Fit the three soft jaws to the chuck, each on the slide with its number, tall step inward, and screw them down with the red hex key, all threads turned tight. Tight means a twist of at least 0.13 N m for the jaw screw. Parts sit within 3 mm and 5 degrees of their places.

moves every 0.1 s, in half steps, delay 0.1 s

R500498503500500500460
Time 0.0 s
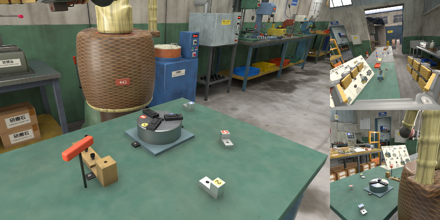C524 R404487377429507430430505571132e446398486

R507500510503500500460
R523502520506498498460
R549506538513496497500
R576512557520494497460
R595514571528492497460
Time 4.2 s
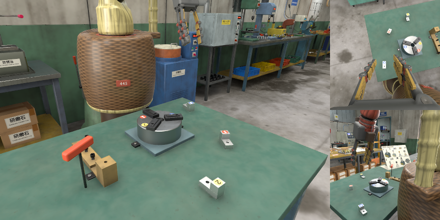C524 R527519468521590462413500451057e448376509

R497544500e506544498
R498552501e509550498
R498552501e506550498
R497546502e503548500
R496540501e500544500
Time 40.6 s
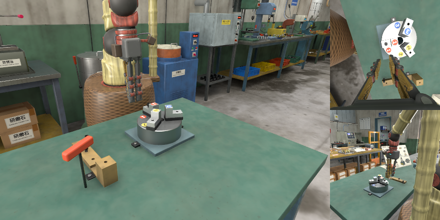C524 R470559415506600497551495414028e446427497

R392542447499540506500
R393542449498536504500
R408544455498530504500
R426546463498522504500
R457540480498512504500
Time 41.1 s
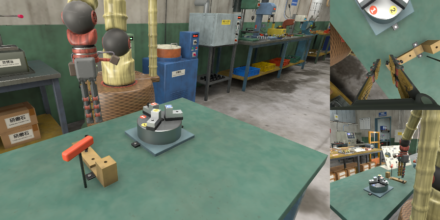C524 R443571400503600497519497402028e442432479

R485530494498506504500
R498514501
hold
R500498503
hold
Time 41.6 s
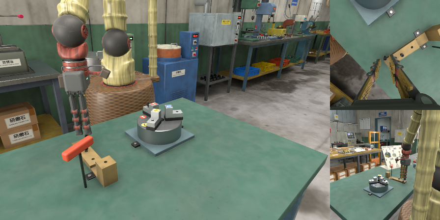C524 R437578397500600496513496401028e441435473

hold
hold
R501498502
hold
R501498502
Re502506503
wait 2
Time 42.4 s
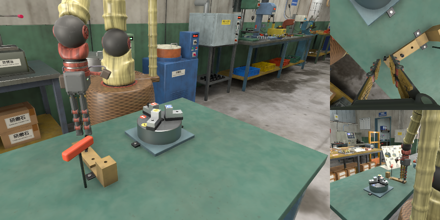C524 R438578397500600496513496401028e441435473

R501510502499500498493
R501522502
R500524503
R500516503
R500508503
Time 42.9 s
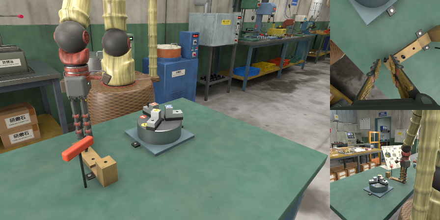C524 R438582397501600496513496401028e441437471

hold
hold
R500496503498500501479
hold
hold
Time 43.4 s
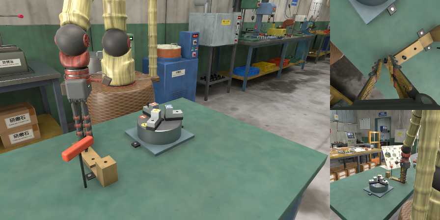C524 R438583397501600495513495401018e441437470

hold
hold
hold
hold
hold
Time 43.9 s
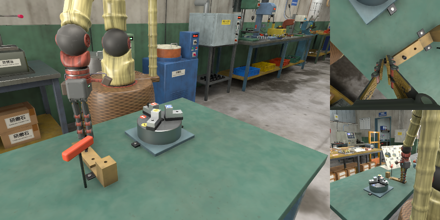C524 R438583397500600495513495401008e441437470

hold
hold
R500486500
R504470502500498500500
R525442506500494500500
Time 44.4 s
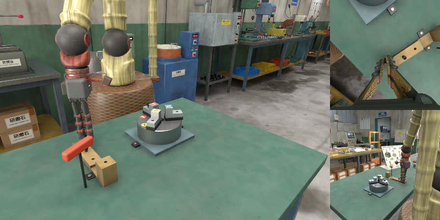C524 R438583397500600495513495401008e441437471

R551418514502488499500
R584412521502482499500
R608420526502476499500
R619426527502472499500
R622430528502472499500
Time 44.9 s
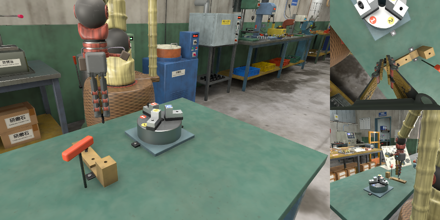C524 R455564401500600495526495404008e446430485

R623440529502470499500
R626452530502470496500
R630474532502472496500
R631490530500474497500
R620504529500478497500
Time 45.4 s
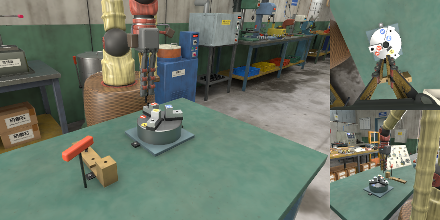C524 R489550409501600496551496414008e451427493

R599512525502482496500
R558520516502490496500
R519524505500496497500
R500516503
hold
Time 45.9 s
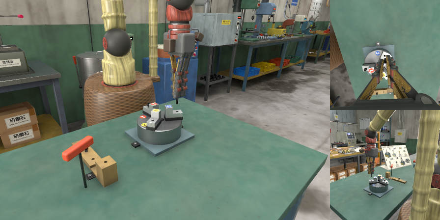C524 R511554414502600497562496421008e458429488

hold
hold
hold
R500514503502500499500
R501530504
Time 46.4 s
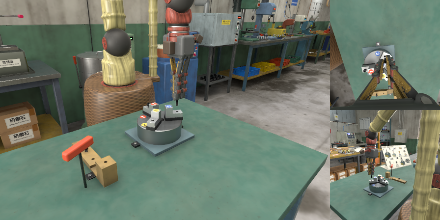C524 R511555414502600497562496422007e459429488

R500528503
R498514501
R497506502
R497504502
hold
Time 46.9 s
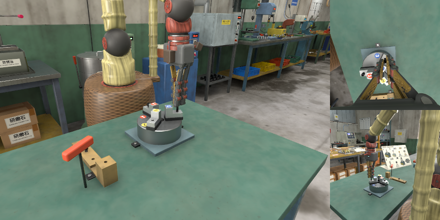C524 R511561414503600497562496422007e461431485

hold
hold
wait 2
R496496501
hold
hold
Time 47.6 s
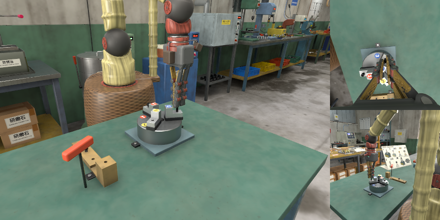C524 R511562414503600497562496422007e461431485

hold
R498506501
R498514501
R497516502
R497510502
R497504502
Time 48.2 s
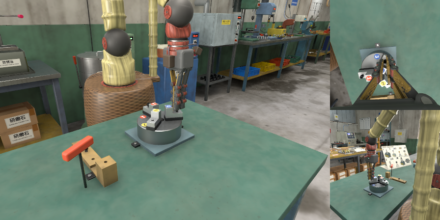C524 R511565414503600497562496422007e462431484

hold
hold
R497500502500500500510
R497500502500500500505
hold
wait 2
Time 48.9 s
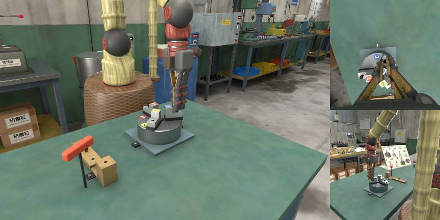C524 R511565414503600497562496422009e462432483

R498500501
hold
hold
R498490501
R494476499500500500515
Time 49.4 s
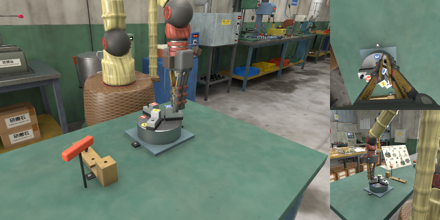C524 R511565414503600497562496421012e462432483

R472454486499504498500
R440436471499510498500
R397452458500516500500
R376484446500522503500
R375508442500526503500
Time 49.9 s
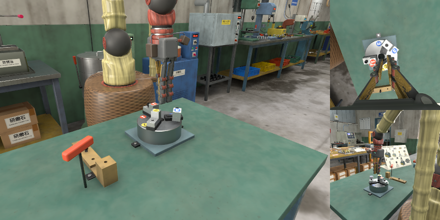C524 R495556407504600497555496416016e455429487

R378518442500528503500
R378526445500528503500
R376534446498528504500
R377542448497528502500
R381546450497526502500
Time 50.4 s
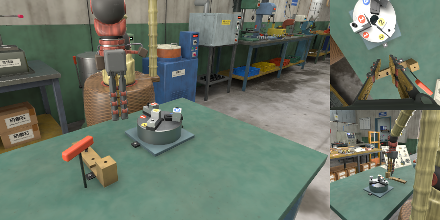C524 R463564391502600497532497405027e449431477

R396546456498520504500
R418548465500516503500
R451542479
R481532495
R497516502
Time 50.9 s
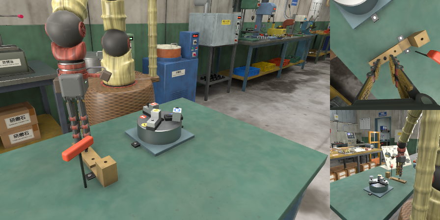C524 R442576381502600497518497402027e442438463

hold
hold
R500496503498502501500
Re502510499
hold
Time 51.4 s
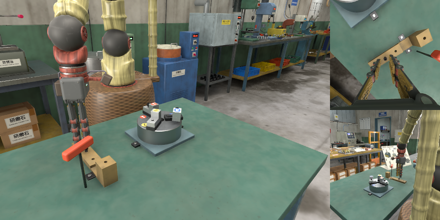C524 R442578382500600496517496402027e442439462

hold
R500498500
hold
R501498502
R501498502
R501498502
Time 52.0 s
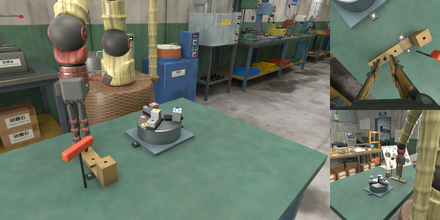C524 R442578381500600496517496402027e442439462

hold
hold
R500510503500500500493
R500522503
R500524503
R500516500
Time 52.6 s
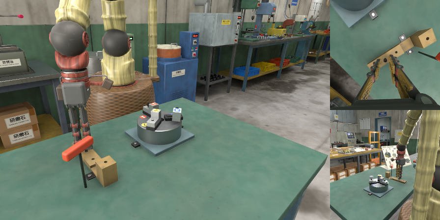C524 R442582381500600496517496402026e443440460

R500508500
R500500503
hold
R500496503499500498479
hold
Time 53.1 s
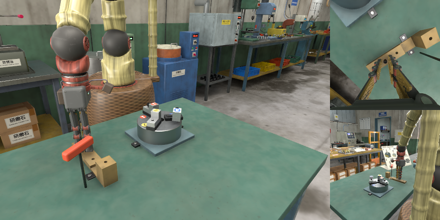C524 R442583381500600496517496402020e443442459

hold
hold
hold
hold
hold
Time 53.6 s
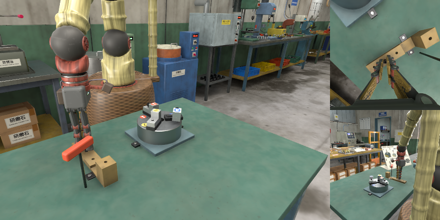C524 R442583381501600496517496402010e442441459

hold
hold
hold
hold
hold
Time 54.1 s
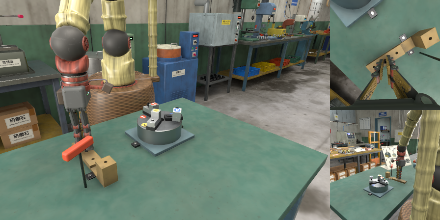C524 R442583381501600496517496402008e442441459

hold
hold
R500496503
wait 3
R500488503
R502474503500498500500
R519446508500492500500
R541424514500486500500
R569418525501476502500
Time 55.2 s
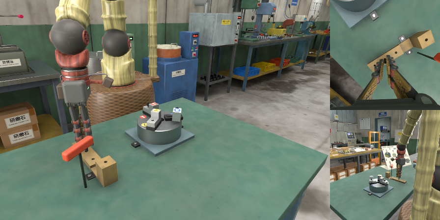C524 R444578382501600495520495402008e443439463

R591424531503468500500
R603430532502464499500
R605434533502462499500
R605436533502462499500
R604442534500464497500
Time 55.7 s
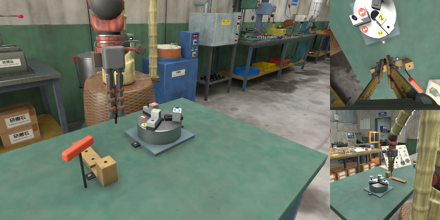C524 R468558390501600496547496412007e450431478

R596468530502470496500
R581498527503476498500
R548520516502486499500
R515524506500494497500
R500516503
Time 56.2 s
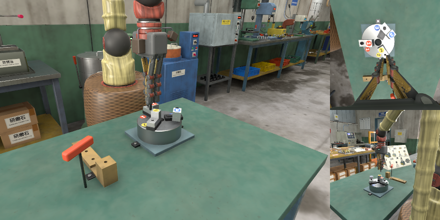C524 R490553397501600497567497426007e455430481

hold
hold
hold
R498514501501500494500
R497530502503500488500
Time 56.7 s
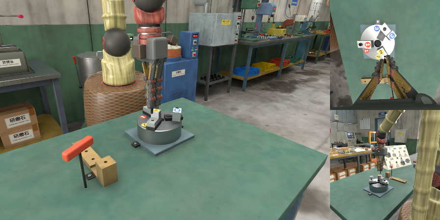C524 R491555397503600497567496426007e455430481

R497528502
R497514502499500496500
R500508503
R498504504
R498502501
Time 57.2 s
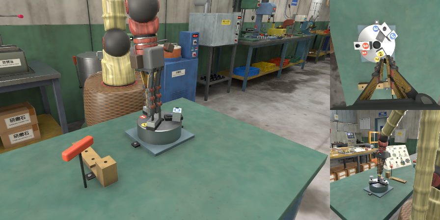C524 R491562397509600498567493426007e455432478

hold
hold
hold
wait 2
R496496501
hold
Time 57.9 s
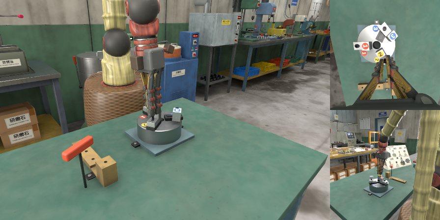C524 R491562397508600498567493426007e455432478

hold
hold
R497506502
R497514502
R497516502
R498510501
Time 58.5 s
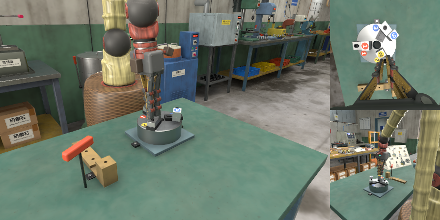C524 R490565397508600498567493426007e455432477

hold
hold
R496498501500500500510
R496498501500500500505
hold
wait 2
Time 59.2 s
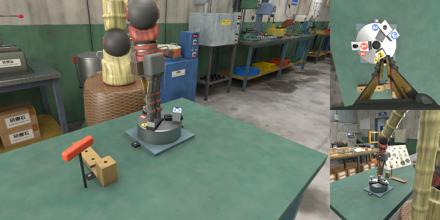C524 R491566397508600498567493426007e456433476

hold
hold
hold
hold
hold
hold
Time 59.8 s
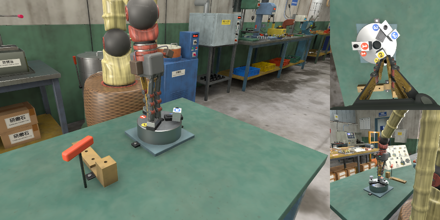C524 R490565397508600498567493426012e456433476

hold
R497490500
R495476496500496500540
R480450477498476501540
R464428452496450501540
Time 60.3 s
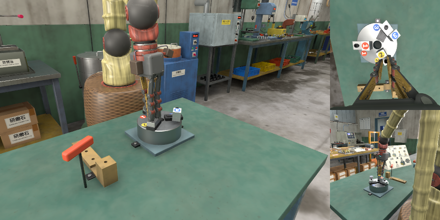C524 R490565397508600500570494429014e456433476

R441432432493428500540
R433470425494414505540
R437488420495406506540
R440490425495402506540
R440486428494400505540
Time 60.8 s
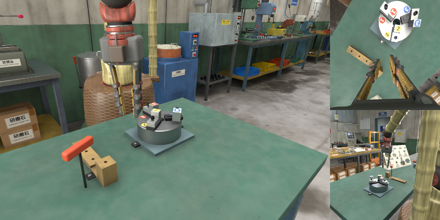C524 R475554378506600499600494495034e452433469

R438484429494402505540
R434486427496402505540
R433488423496404505540
R436494423498414504540
R443500432498430504536
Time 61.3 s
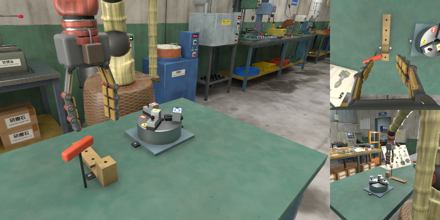C524 R458550357502600499565499576078e449439455

R464514460498458504500
R487520487497482502500
R498514501
R501500504498498501500
hold
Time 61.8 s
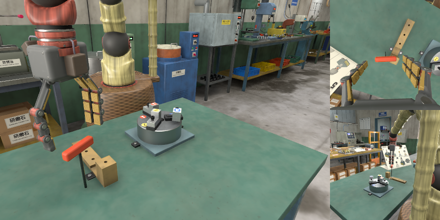C524 R452554349500600499541501591110e446444446

hold
hold
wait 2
R502498503
hold
hold
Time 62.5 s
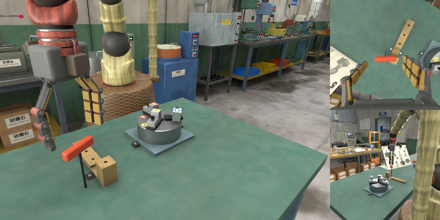C524 R452554349500600499541501591110e446444446

hold
R500508503500500500486
R501522504
R502532503
R501532502
R500528503
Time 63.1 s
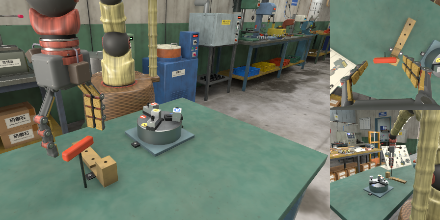C524 R452559349500600499541501591109e447446445

R500520503
R500508503
R500500503
hold
R500498503499500498473
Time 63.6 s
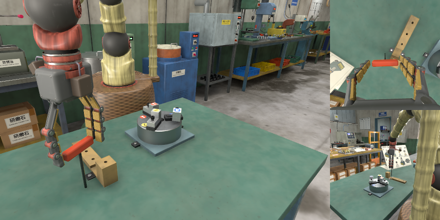C524 R452564349500600499541501591096e447447443

hold
hold
hold
hold
hold
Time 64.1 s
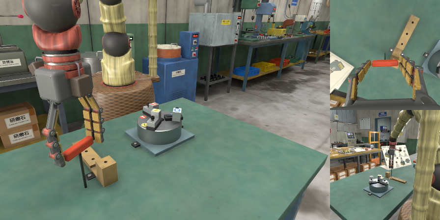C524 R452564349501600499541501591088e447447443

hold
hold
hold
hold
hold
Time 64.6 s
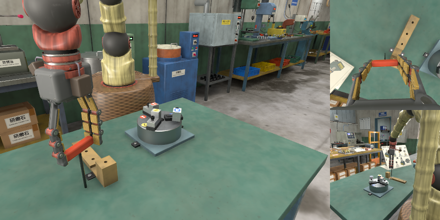C524 R452564349501600499541501591079e447447443

hold
hold
hold
R500482503
R501464504500494500500
R507428515498472501500
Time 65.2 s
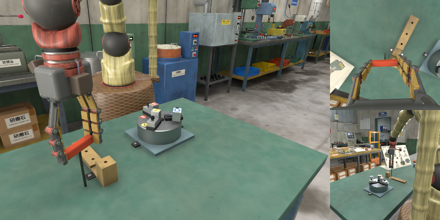C524 R452562349501600499540501592079e447447444

R514402535500448500500
R529400564500428500500
R542422588501418502500
R546448596501418502500
R542466588503426500500
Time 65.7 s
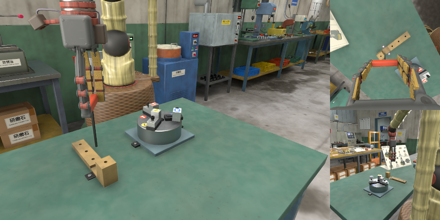C524 R459541365500600498483502598079e448435461

R530482563502446499500
R518490537502466499500
R505496516503484500500
hold
hold
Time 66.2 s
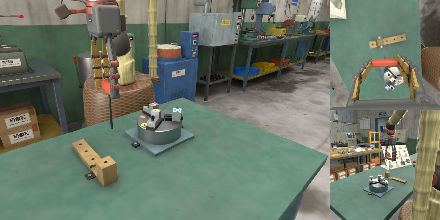C524 R465538376500600499449501586079e449430473

R500496503499500498500
hold
hold
R505494516500492500500
R515492536500480500500
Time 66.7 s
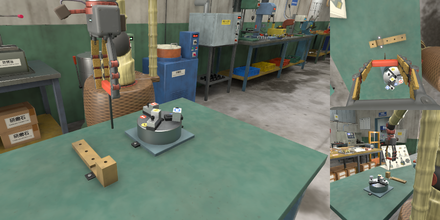C524 R465538377500600499448501585079e449430473

R528488567500458500500
R538484589500438500500
R545482602500422500500
R547484605503412500500
R547486605503410500500
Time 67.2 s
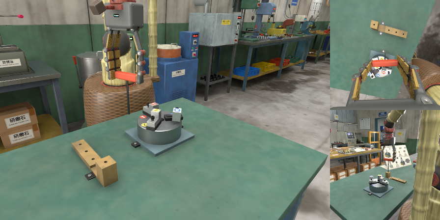C524 R475535398500600498412501547079e448426490

R546488600504414499500
R540494592503428498500
R534502577502446499500
R518512547502468499500
R506516518502486499500
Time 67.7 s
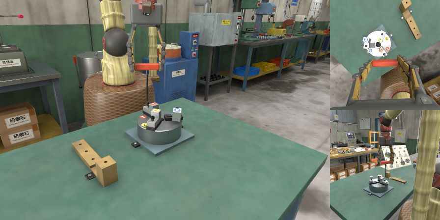C524 R486535422500600498402500483079e444424508

R500512503
R498502501502498499500
hold
R497494502
hold
